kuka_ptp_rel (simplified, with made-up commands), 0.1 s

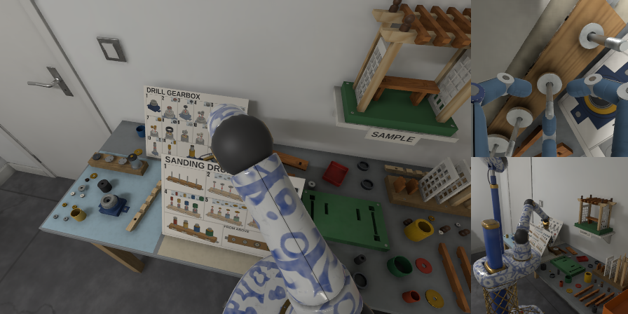R joints -50 50 -23 87 24 48 11, 494 304 73, 0 1 -100, 99 12 0, 45, tips 0 -31 132, 27 15 132, -26 15 132. Torso joints 583. Base. Camera 15 167 781, 61 13 -78, 20 -98 0

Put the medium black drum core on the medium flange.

PTP_REL {A1 -0.32, A2 -1.65, A3 -0.53, A4 -0.30, A5 -0.78, A6 1.88, A7 0.54}
